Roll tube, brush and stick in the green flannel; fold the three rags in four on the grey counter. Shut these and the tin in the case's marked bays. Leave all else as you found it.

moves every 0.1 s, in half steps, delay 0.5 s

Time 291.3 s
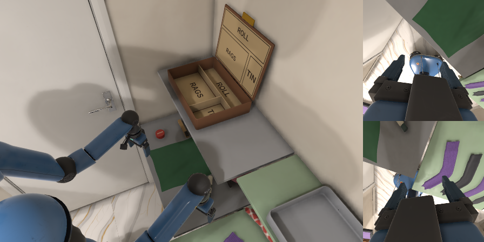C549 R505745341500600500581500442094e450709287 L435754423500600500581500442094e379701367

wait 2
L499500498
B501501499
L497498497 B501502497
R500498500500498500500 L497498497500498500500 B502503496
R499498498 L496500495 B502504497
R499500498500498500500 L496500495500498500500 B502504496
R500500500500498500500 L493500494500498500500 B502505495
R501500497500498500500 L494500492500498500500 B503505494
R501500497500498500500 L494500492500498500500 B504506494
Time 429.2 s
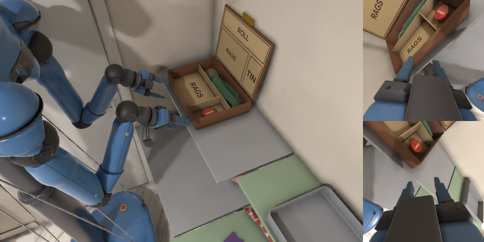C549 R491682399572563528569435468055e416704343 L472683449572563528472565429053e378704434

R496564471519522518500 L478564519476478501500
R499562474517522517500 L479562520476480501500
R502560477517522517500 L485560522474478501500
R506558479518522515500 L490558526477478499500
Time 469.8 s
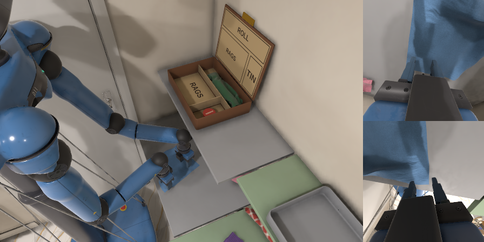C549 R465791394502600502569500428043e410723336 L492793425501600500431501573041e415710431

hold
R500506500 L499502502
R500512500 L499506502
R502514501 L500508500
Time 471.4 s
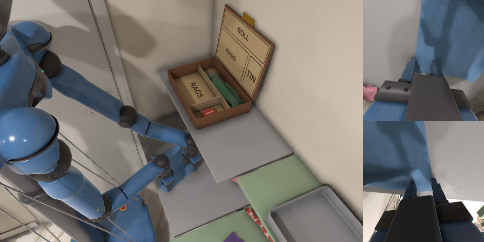C549 R465799396500600500564500423040e412723338 L499799424500600500436500577041e430699429

R500502500 L500500500
R500504500 L500502500
R500506500 L500502500
R498508499500500500490 L500502500500500500490
R498510499500500500490 L500502500500500500490
R500508500500500500490 L500504500500500500490
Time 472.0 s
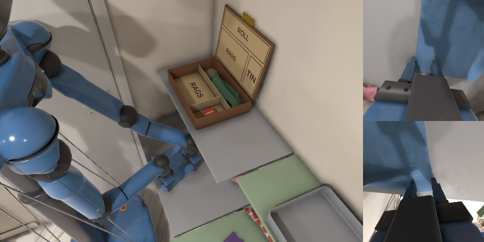C549 R465799396500600500564500423040e412723338 L499799424500600500436500577041e430699429

hold
L499504502500500500503
R499508497
R499508497500500500494 L499504502499500502490
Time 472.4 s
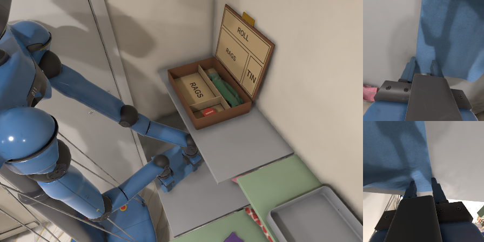C549 R465799396500600500564500423040e412723338 L499799424501600500436500577041e431698429

L500504500499500502490
R499506497 L499504502500500500490
hold
hold
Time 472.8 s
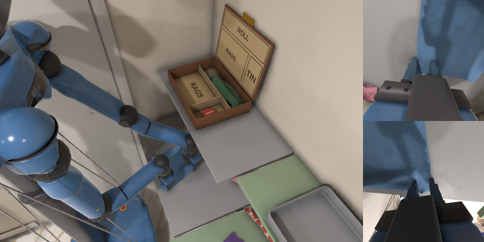C549 R465799396500600500564500423031e412723338 L499799424501600500436501577034e431698429

L498504499
R498508499499500502493 L498504499502500501494
hold
R499506497
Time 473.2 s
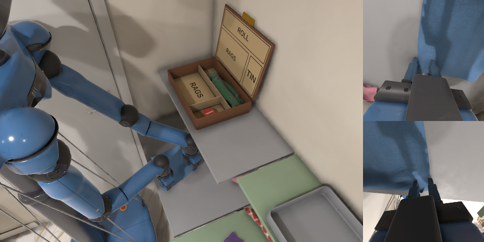C549 R465799396500600500564500423025e412723338 L499799424501600500436500577026e432698429

hold
hold
R499508497
R499508497500500500492 L497506501500500500492
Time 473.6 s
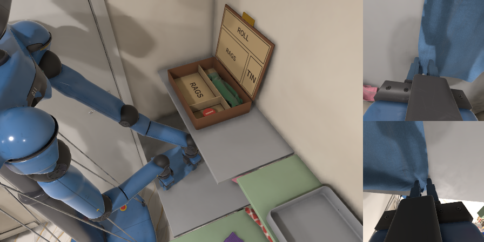C549 R465799396500600500564500423019e412723338 L499799424501600501436500577024e431698429

R499506497
hold
hold
R499508497
hold
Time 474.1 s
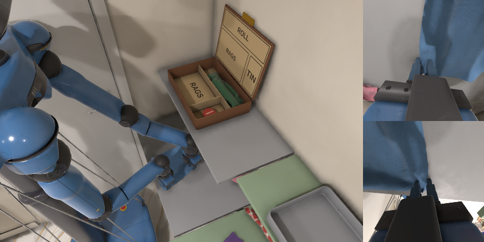C549 R465799396500600500564500423019e412723338 L499799424501600500436500577019e432698429

R499508497500500500494 L497504501499500502494
R499506497500500500494 L497506501499500502494
L497506501500500500494
R498508499
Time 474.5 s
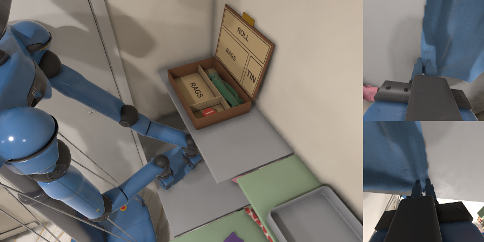C549 R465799396500600500564500423011e412723338 L499799424501600500436500577011e432698429

hold
hold
L497504503
hold
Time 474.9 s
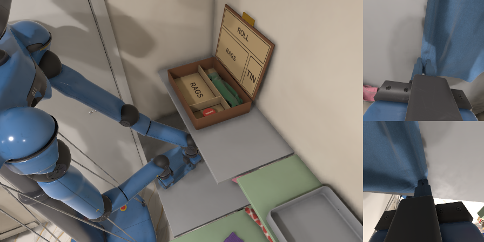C549 R465799396500600501564500423002e412723338 L499799424500600500436500577011e432697429

L499506502
hold
hold
hold
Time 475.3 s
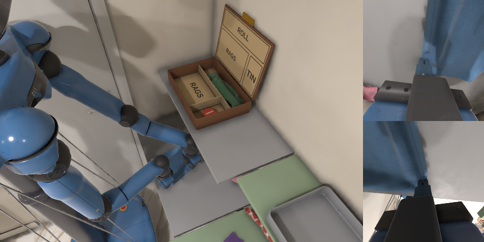C549 R465799396500600501564500423002e412723338 L499799424501600500436501577002e431698429

hold
L499504502
hold
hold
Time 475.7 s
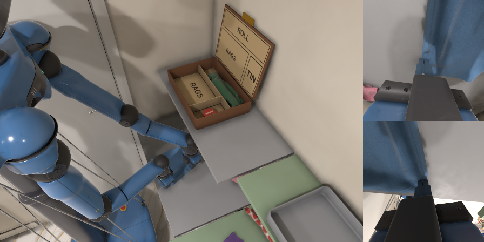C549 R465799396500600501564500423002e412723338 L499799424500600500436500577002e432698429

L497506501
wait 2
R498510499
hold
R498508499
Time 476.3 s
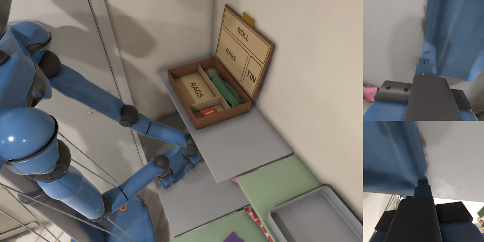C549 R465799396500600501564500423002e412723338 L499799424500600500436500577002e432698429

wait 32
R485502490499496502516 L484500496502498501516
R471494480499492502495 L467492491501494503495
R464478475499488502500 L454476491500488500500
R467464474500482500500 L450462491500482500500
R472452478498478499500 L445452498500478500500
R479448483498476499500 L450446508500474500500
R488452487500476500500 L456450513500476500500
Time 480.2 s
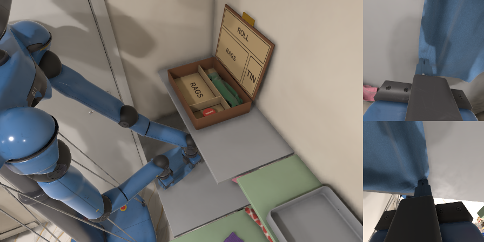C549 R464799395500600500565500424002e411723337 L498799423500600500435500576002e429701429

R497472492 L477472508499486502500
R500492500499496502500
hold
hold
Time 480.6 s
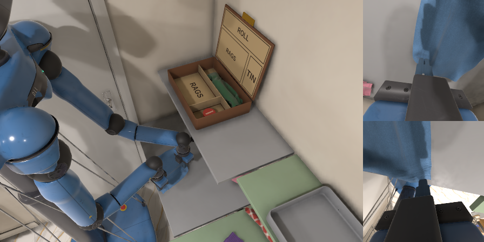C549 R457792390500600500574500433000e405723330 L487792422500600500427500568002e410713430

hold
R502502505500502500510
R506506511500506500523
R509512516500508500500
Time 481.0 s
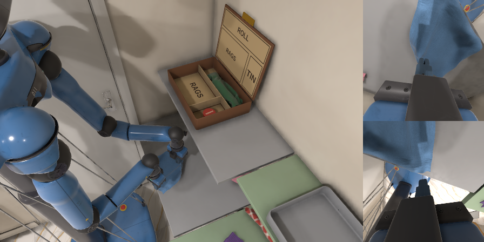C549 R455785388500600500581500441000e403723328 L482785424500600500419500559002e403716431

R512516518501510498538
R512518518501512498500
R511518517500512500540
R509520514500512500540
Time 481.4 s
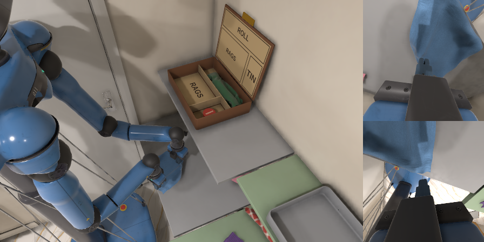C549 R456786389499600499581500441000e404723329 L482785424499600500419500559002e403716431

R509522514501512498529
R509522514501512498500
R508522512500514500500
R506522507502510501500
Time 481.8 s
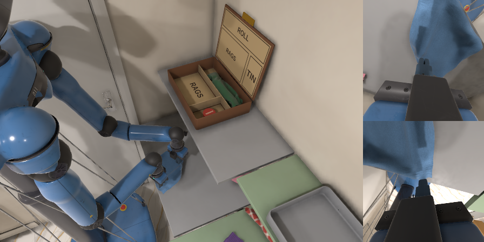C549 R458789392500600500576500435004e406723332 L482785424499600500419500559002e403716431

R502520501502504501500
R498516499500502500500
R498510499
R500504500
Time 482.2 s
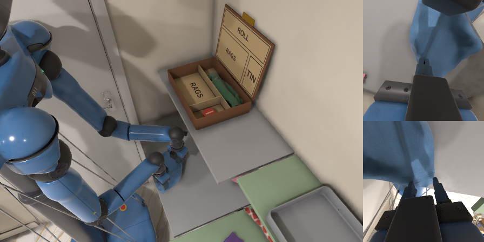C549 R460794395500600500570500428048e409723335 L482785424500600500419500559002e403716431

hold
hold
R500500500
R500502500
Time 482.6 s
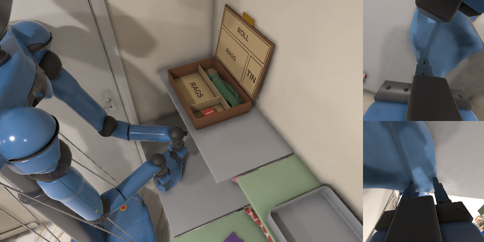C549 R461798396500600500566500425048e410723337 L482785424499600500419500559002e403716431

R500506500500500500490
R500506500
R498508499
hold
hold
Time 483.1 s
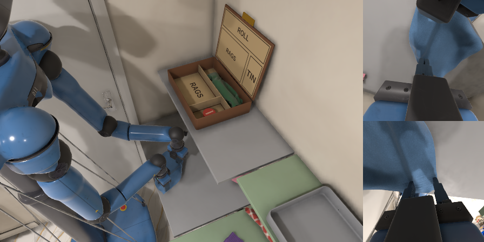C549 R461799396500600500566500425048e410723337 L482785424499600500419500559002e403716431

R500506500
R500506500500500500490
R498506499500500500490
R499506497
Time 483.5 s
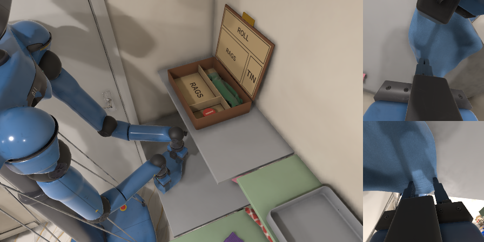C549 R461799397500600500566500425043e411723337 L482785424500600500419500559002e403716431

hold
R499506497500500500490
R499506497500500500490
R498506499500500500503
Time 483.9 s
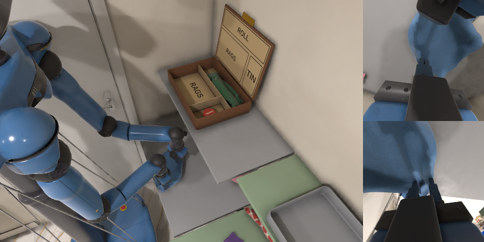C549 R461799397500600500566500425028e411723337 L482785424500600500419500559002e403716431

hold
R499506497500500500492
hold
hold
R498506499500500500490
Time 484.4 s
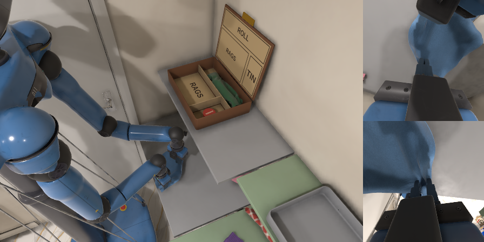C549 R461799397500600500566500425018e411723337 L482785424500600500419500559002e403716431

hold
hold
R499506497499500502494
R499508497499500502494
R498508499500500500494
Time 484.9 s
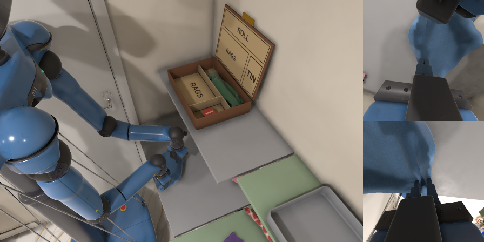C549 R461799397500600500566500425012e411723337 L482785424500600500419500559002e403716431

hold
R499506497500500500494
R499506497500500500495
R499506497499498502495
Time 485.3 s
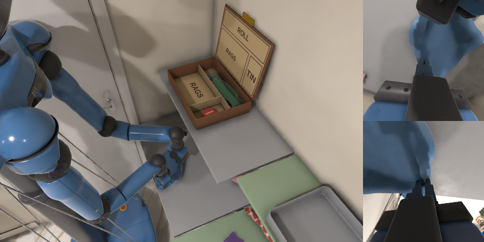C549 R461799397500600500566500424013e411723337 L482785424500600500419500559002e403716431

R499508497499498502495
hold
hold
hold
hold
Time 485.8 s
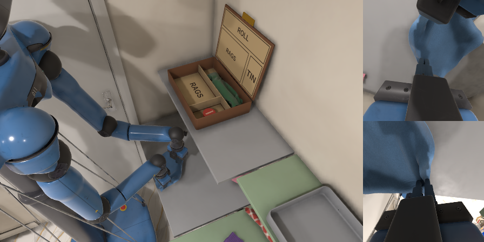C549 R461799397500600500565500424010e411723337 L482785424500600500419500559002e403716431

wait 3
R497494497498496499500 L497496503500498500500
R496478494498490499500 L492492505500496500500
R494462493498482499500 L486488509500492500500
R491452490498478499500 L483482511501490498500
R492446488500474500500 L483480511501486498500
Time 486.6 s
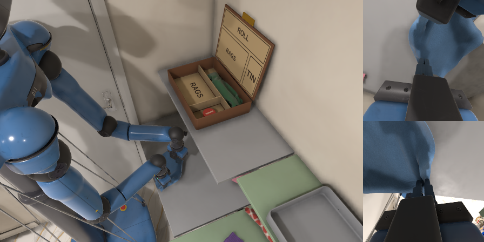C549 R461799397500600501566500425010e411723337 L482785424500600500419500559002e403716431

R492448486501470498500 L484478509501482498500
R494450487499470497500 L484476509501482498500
R496450488499470497500 L484474509501482498500
R496452488501470498500 L482472508501482496500
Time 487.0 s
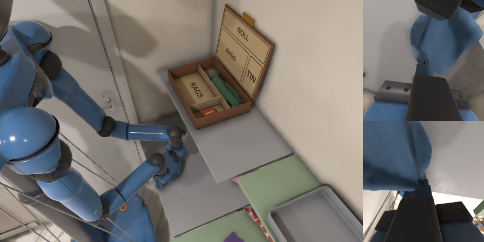C549 R461795396500600500572499430002e409723335 L480783425500600500418500557002e401717432

R498452489501470498500 L480470507501480496500
R501450492500472494500 L478464507500478494500
R505450493499476491500 L475458510501476492500
R508450497499476491500 L474452511501476492500
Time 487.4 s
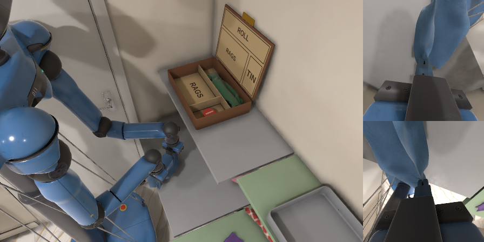C549 R459783393502600500585498447002e406723332 L476779427501600500411501546002e396719432

R508450497502474490500 L472450511501476492500
R509452499502474490500 L472450511502474490500
R509454499500476489500 L475450510502474490500
R512456502500476489500 L479452509502474490500
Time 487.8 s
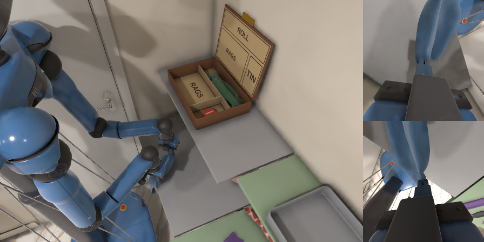C549 R459772391505600501594496467002e404723329 L472771429505600501405504532002e390721433

R515458506500474489500 L483456511500474489500
R522458511499474487500 L487458512499474487500
R527458513497474486500 L487460512499474487500
R534464513499472487500 L489466511499472487500
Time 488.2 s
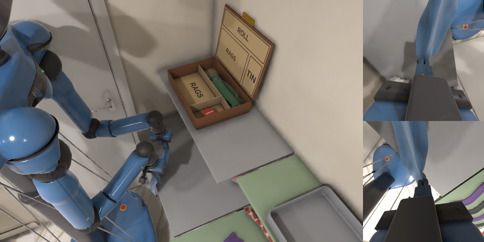C549 R460761390512599504598489486002e403723328 L466761431512599504402511514002e382722434

R537470516499474487500 L494472510498474489500
R540478520499478487500 L501480513501478487500
R541486520499482487500 L510486519501482487500
R543492523500486489500 L518492520500486489500
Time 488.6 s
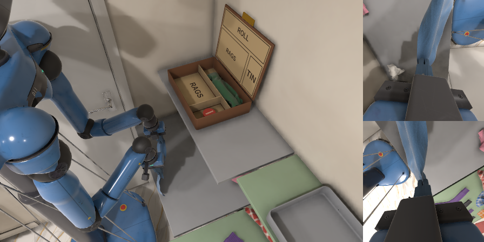C549 R464751391520598507598480506002e405723330 L462750433520598507402520494002e376723434

R540496524499490491500 L524494522500488489500
R533496521499492491500 L522498519501492492500
R522498515500494494500 L518498514501496496500
R510500506 L509498505501498498500
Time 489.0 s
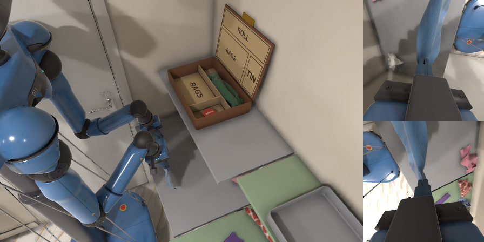C549 R472745395528595510592470525002e408723334 L461744436528595511408530475002e373723434

L502500501501498498500
hold
hold
hold
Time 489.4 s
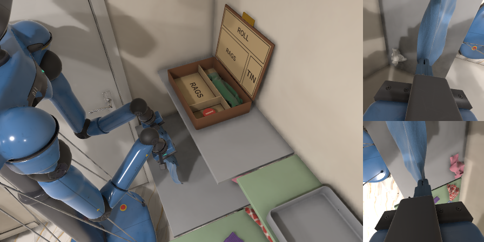C549 R480743400534593512587464533002e412723339 L465743440534593513413536467002e373723434

hold
hold
hold
L500498500
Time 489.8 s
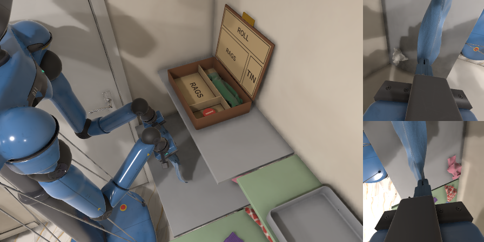C549 R482744401535593513587463534002e413723339 L466743441535593514414538466002e374723434

hold
R500498500
hold
hold
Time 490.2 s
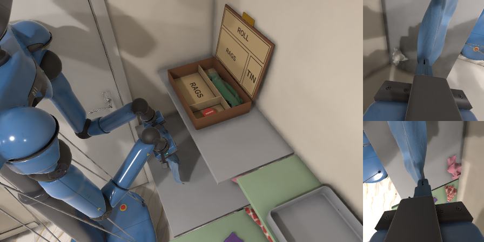C549 R482744401535593513587463534002e413723339 L466743441535593514414537466002e374723434

hold
hold
hold
hold
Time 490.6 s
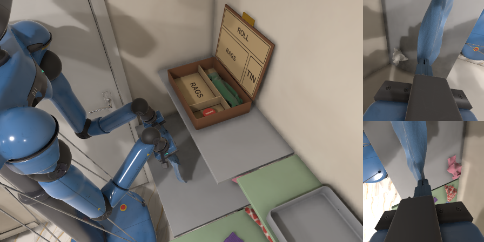C549 R482743401535593513587463534002e413723339 L466742441535593514414537466002e374723434

hold
hold
hold
hold
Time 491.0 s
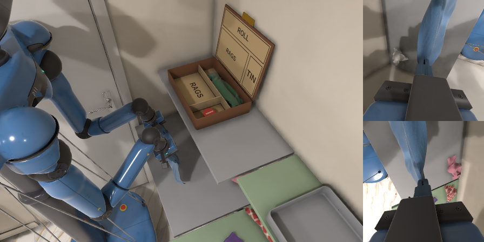C549 R482743401535593513587463534002e413723339 L467742441535593514414537466002e374723434

hold
hold
hold
hold
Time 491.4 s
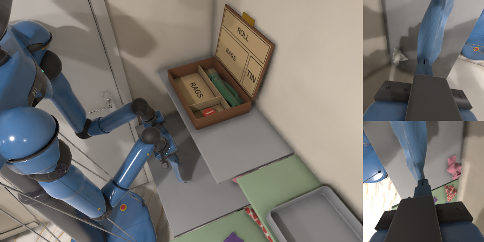C549 R482743401535593513587463534002e413723339 L467742441535593514414537466002e374723434

hold
hold
R514500503501500496500 L512500507501500496500
R531500510503500493500 L527502513503500493500
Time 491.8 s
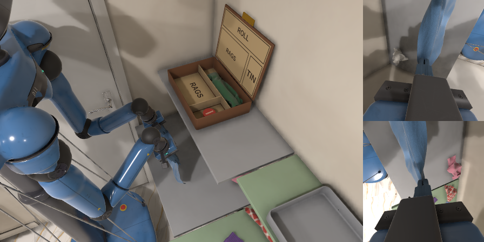C549 R482743401535593513587463534002e413723339 L467742441535593514414538466002e374723434

R544502515504500489500 L540506518504500491500
R549506517505500487500 L546512520504500489500
R549518517504500489500 L548522521505500487500
R545528516504500491500 L545530517504500489500
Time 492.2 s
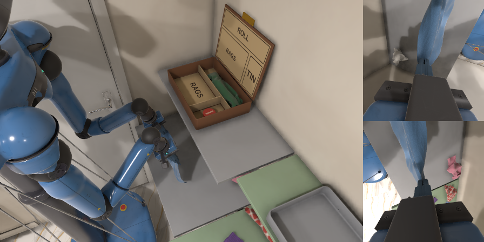C549 R482743401535593513587463534002e413723339 L467742441535593514414537466002e374723434

R525536508 L524538509
R501544498500500500500 L499544502499500502500
R480548490498500506500 L477546493497500507500
R466546487496500509500 L465546486496498509500
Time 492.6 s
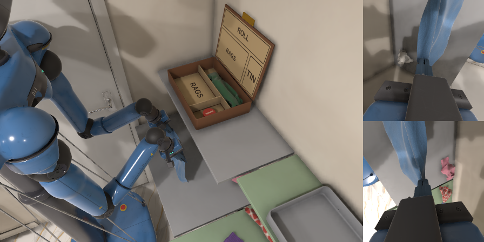C549 R490744404541590516584456532002e415722341 L474744444541590516416544468002e377723434

R459544484495500513500 L459544484496498511500
R458542481494500515500 L456542485494500515500
R458538481494500515500 L456540485496500516500
R455538483494500515500 L456538485496500516500
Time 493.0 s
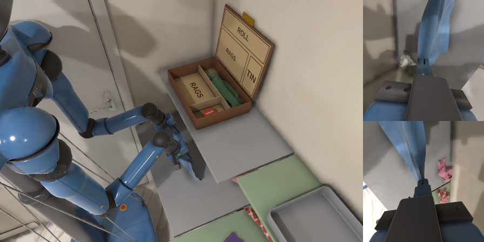C549 R496752406544588517582453532002e415722341 L480752446544588517418547468002e377723435

R455538483494500515500 L457536483494500515500
R456538481494500515500 L455538483494500515500
R458538481495500513500 L455538483495500513500
R459538484495500513500 L457538483495500513500
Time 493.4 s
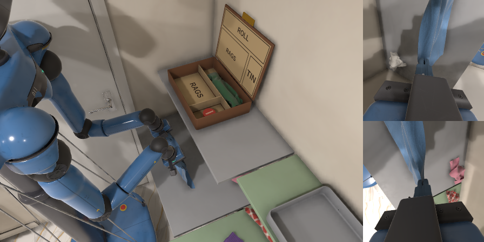C549 R488762403536592514586461533002e412723338 L472762443536592513414539466002e372723434

R457538483493500512500 L456538485495500513500
R457536483495500513500 L456538485495500513500
R457534483496500511500 L457536483497500514500
R458534481496500511500 L457534483498500512500
